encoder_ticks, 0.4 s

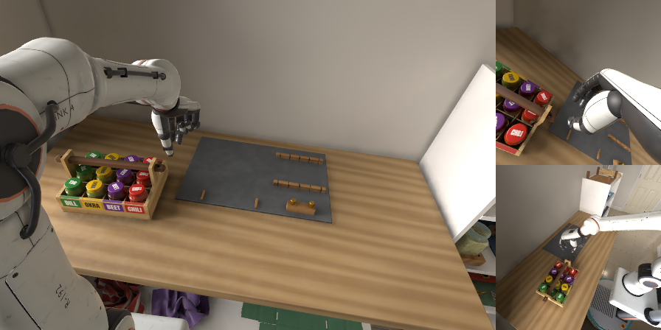R joints -1 -3 118 -6 31 -10, 603 32 211, 0 1 -100, 100 2 0, 37, tips 21 36 178, 33 99 180, 9 89 176, -14 57 94, -30 56 84. Torso joints 521. Base. Camera -43 -206 743, 74 2 -67, 9 -99 7
2040,2019,3395,1977,2406,1936,37,21,36,178,33,99,180,9,89,176,-14,57,94,-30,56,84,521,0,0,2048

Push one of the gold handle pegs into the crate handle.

2040,2019,3395,1977,2406,1936,98,22,-15,176,22,149,176,8,63,108,-14,57,94,-30,56,84,521,0,0,2048
